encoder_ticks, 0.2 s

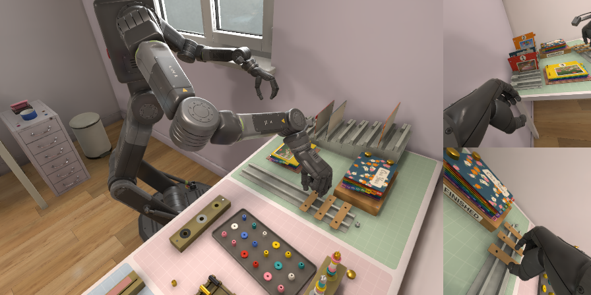R joints 17 63 -37 88 21 -75 84, 394 -565 57, -13 -13 -98, 50 -87 5, 17, tips 15 24 124, 15 70 125, 6 43 74, -10 41 66, -21 39 59. L joints 41 21 -58 86 52 -44 16, 491 -41 116, -6 -37 -93, -80 58 -18, 31, tips 15 -24 124, 21 -70 125, 4 -69 125, -12 -70 122, -28 -72 109. Torso joints 394. Base. Camera 1 -998 644, 21 77 -60, 95 -31 -7
2239,2763,1629,3047,2284,1194,3001,17,15,24,124,15,70,125,6,43,74,-10,41,66,-21,39,59,2515,2290,1390,3027,2641,1552,2229,31,15,-24,124,21,-70,125,4,-69,125,-12,-70,122,-28,-72,109,394,0,0,2048

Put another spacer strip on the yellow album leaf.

2237,2751,1624,3032,2273,1203,3004,17,15,24,124,15,70,125,6,44,74,-10,41,65,-22,39,59,2515,2290,1390,3027,2641,1552,2229,31,15,-24,124,21,-70,125,4,-70,125,-12,-70,122,-28,-72,109,394,0,0,2048
